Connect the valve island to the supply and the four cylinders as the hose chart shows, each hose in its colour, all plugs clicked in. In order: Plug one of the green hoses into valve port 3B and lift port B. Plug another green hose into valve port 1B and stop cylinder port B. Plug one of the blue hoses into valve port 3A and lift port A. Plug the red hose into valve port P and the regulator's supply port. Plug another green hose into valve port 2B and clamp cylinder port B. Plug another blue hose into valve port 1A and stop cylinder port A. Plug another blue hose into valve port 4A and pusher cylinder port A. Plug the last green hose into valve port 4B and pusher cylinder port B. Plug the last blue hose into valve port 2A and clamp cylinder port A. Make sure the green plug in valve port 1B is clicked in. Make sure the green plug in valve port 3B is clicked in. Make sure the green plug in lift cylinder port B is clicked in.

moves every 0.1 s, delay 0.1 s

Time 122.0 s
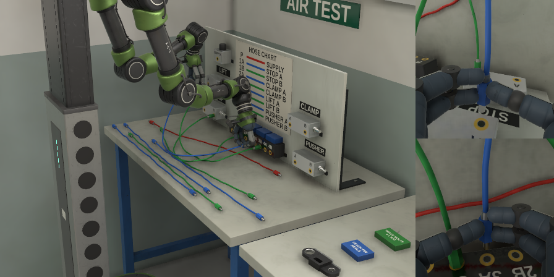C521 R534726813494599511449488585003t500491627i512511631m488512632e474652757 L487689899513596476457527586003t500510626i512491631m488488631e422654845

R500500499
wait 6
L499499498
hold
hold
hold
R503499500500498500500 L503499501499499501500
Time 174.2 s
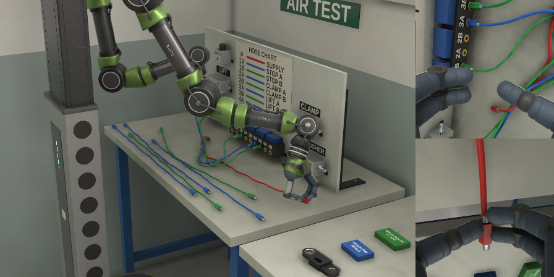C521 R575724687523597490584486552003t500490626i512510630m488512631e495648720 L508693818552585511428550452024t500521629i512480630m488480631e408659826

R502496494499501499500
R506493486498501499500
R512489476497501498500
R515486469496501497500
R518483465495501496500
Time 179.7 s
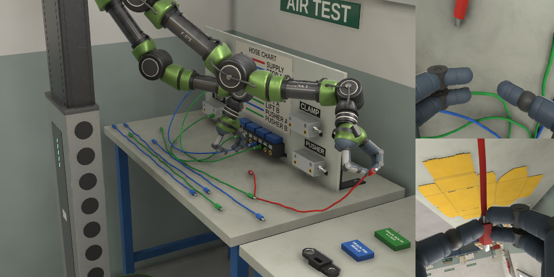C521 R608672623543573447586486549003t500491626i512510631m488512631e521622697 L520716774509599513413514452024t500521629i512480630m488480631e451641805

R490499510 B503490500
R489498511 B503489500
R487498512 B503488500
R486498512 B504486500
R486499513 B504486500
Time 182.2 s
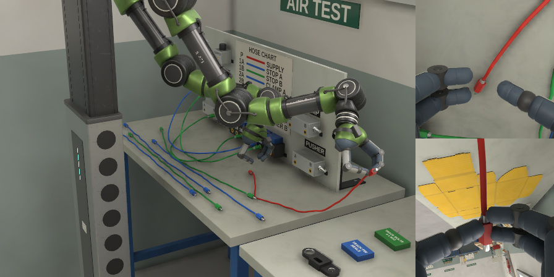C521 R608672623542573447586486549003t500491626i512510631m488512631e519646690 L542717752509599513413514452024t500521629i512480630m488480631e473641783

hold
L497499505500503499500
L495499510500506497500
L493500515500510496500
L492500518499513494500
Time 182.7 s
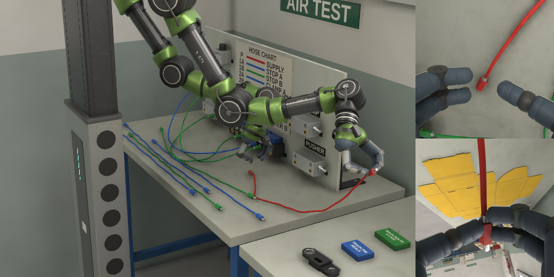C521 R608673623542573447586486549003t500491626i512510631m488512631e519646690 L541716754512598512411516458024t500521629i512480630m488480631e470644785

L491499520499516493500
L491500520499517493500
L492500519500516494500
L493500517500513495500
L494500514500510496500
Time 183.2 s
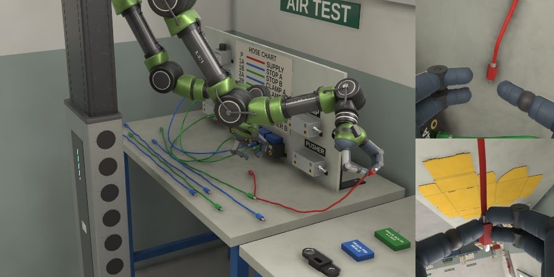C521 R608672623543573447586486549003t500491626i512510631m488512631e519646690 L538717762524597507405524479024t500521629i512480630m488480631e460650790

L495499510500506497500
hold
hold
hold
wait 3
R499499500
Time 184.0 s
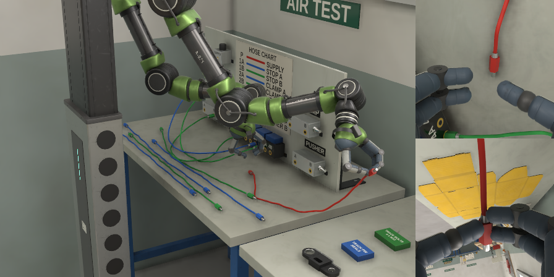C521 R608673623542573447586486549003t500491626i512510631m488512631e519646690 L537716765526596506405527484024t500521629i512480630m488480631e457651791

hold
hold
L499500501
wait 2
L500519500502498506500
L502536499503495512500
L501542499504495513500
L501535500503496509500
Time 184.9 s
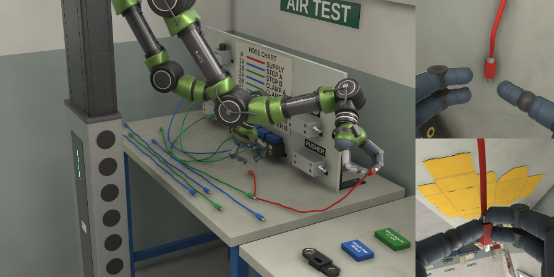C521 R608673623542573447586486549003t500491626i512510631m488512631e519646690 L538728764514598510403516480024t500521629i512480630m488480631e466646789

L498526500
L497518501500499501500
R497498501 L497512501
L498508501
L499505500
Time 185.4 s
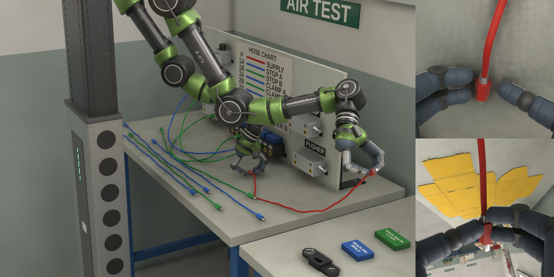C521 R608672623543573447586486549003t500491626i512510631m488512631e519646690 L538735765512599511403514479023t500521629i512480630m488480631e472642787

hold
Lt500501501
hold
Lt500502502
hold
Lt500503503
Lt500497502i500505500m500505500
hold
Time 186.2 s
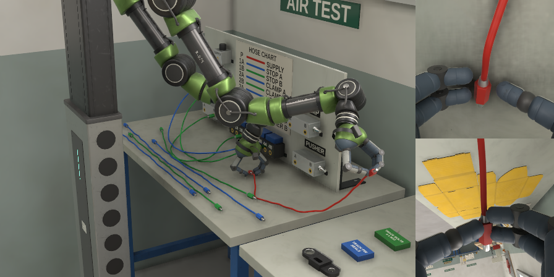C521 R608673623543573447586486549003t500491626i512510631m488512631e520646690 L538735764512599510403514479022t500520629i512481630m488480631e473642786

Lt500496501m500505500
Lt500496501i500505500m500505500
Lt500496501i500505500m500505500
Lt500501501m500501499
Lt500499499i500502499m500503498
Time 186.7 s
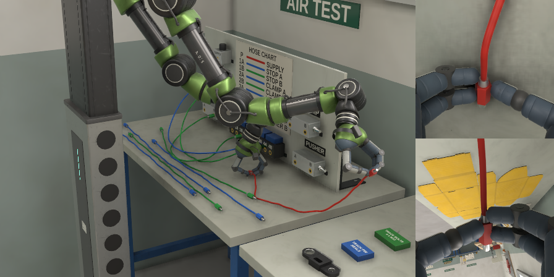C521 R608673623543573447586486549003t500491626i512510631m488512631e520646690 L538735764512599511403514479010t500514629i512487631m488486632e473642786

Lt500491495i500507496m500509495
L498501501t500485490i500511493m500514493
Lt500484489i500513492m500515492
Lt500485489i500513492
Lt500486492m500515492
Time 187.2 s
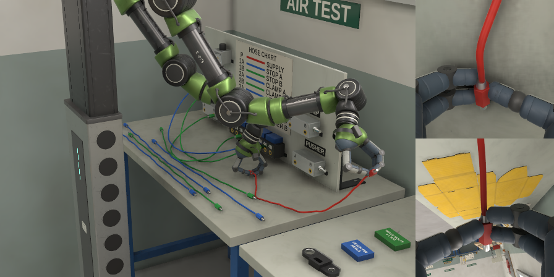C521 R608673623542573447586486549003t500491626i512510631m488512631e519646690 L538736765512599511403514479005t500509624i512488630m488486631e473642786

Lt500490495i500511494m500513493
Lt500493497i500509495m500511494
L498498500
L498496500
L498495501
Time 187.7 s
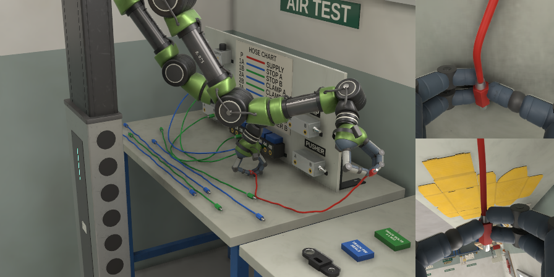C521 R608673623542573447586486549003t500491626i512510631m488512631e519646690 L538735764512599511403514479005t500510625i512488630m488486631e473642787

hold
L499497501
hold
hold
hold
Lt500493497i500508496m500510495
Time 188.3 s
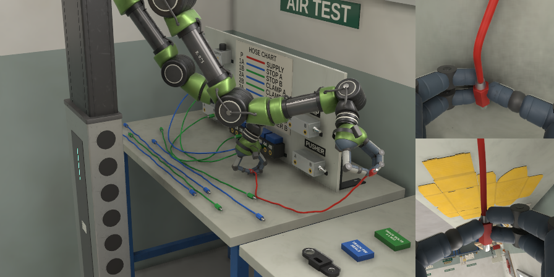C521 R608673623542573447586486549003t500491626i512510631m488512631e519646690 L538734765512599511403514479006t500510625i512488630m488486631e472642787

Lt500500501i500502498m500504497
Lt500508503i500495500m500497499
Lt500511503i500492500m500494499
Lt500510503i500492501m500494500
hold
